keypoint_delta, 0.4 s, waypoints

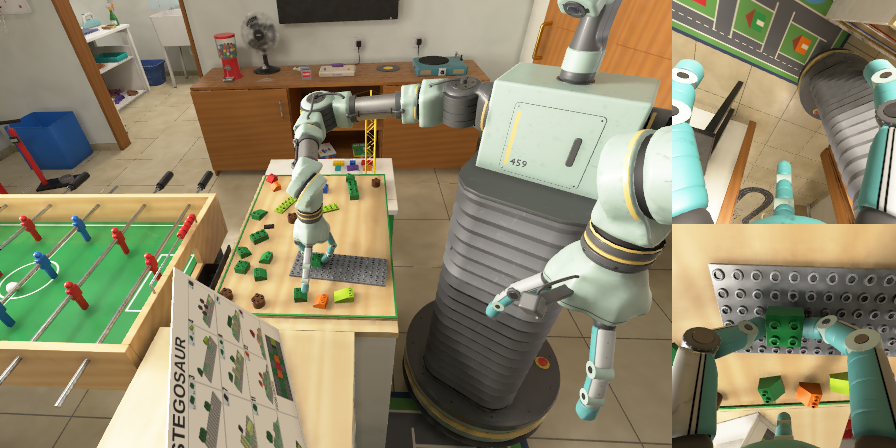R -87 667 683, -1 100 1, 78 1 -63, 92, tips 0 -24 146, 21 13 146, -98 56 127. L 262 403 257, 0 100 0, -78 0 62, 142, tips 0 82 147, 71 -41 147, -71 -41 147. Base. Camera 708, -3 62 78, 100 5 0

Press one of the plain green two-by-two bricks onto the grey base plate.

R500507500512499491489499509t500506498i494492497m500500500 L500500500 B500500500
